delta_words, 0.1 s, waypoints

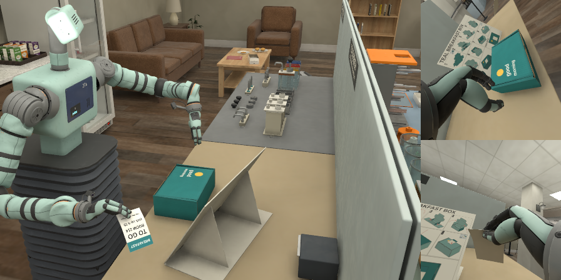R -245 684 988, 93 38 2, 33 -78 -54, 0, tips 14 35 103, 18 43 104, 4 46 105. L -66 697 1531, 1 100 4, -28 -3 96, 35, tips 13 -15 104, 18 -64 105, 4 -63 105. Base. Camera 878, 0 41 91, 100 1 0

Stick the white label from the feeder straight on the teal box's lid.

R right 30 away 80 tipaway 1 ccw 8 tipright 1t504508497i499494498m500498499 L right 40 near 70 cw 15 tipright 1 open 1t500500500i500499500m500501499 B500501500
